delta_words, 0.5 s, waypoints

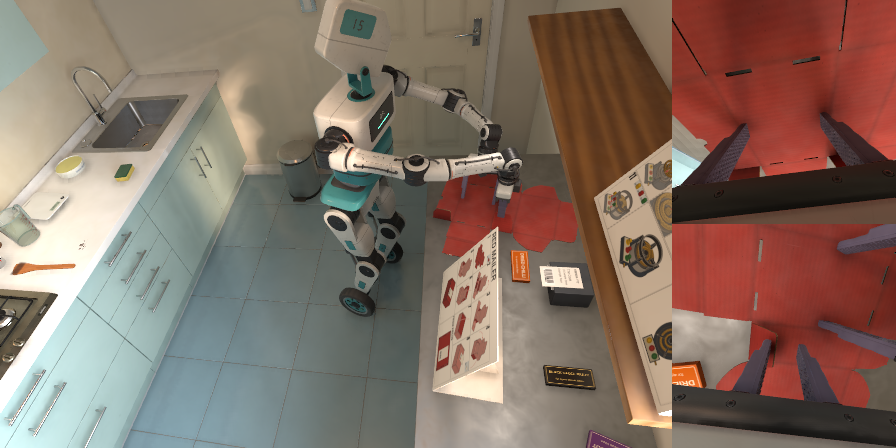R 416 1217 1085, 5 100 9, 41 -10 91, 40. L 357 1260 1196, -20 89 -40, 90 0 -44, 108. Base. Camera 1279, -12 73 67, 99 17 0

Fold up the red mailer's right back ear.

R right 1 down 23 away 11 tipaway 1 ccw 2 tipright 1 open 10 L left 3 down 14 near 1 tipaway 0 B500500499
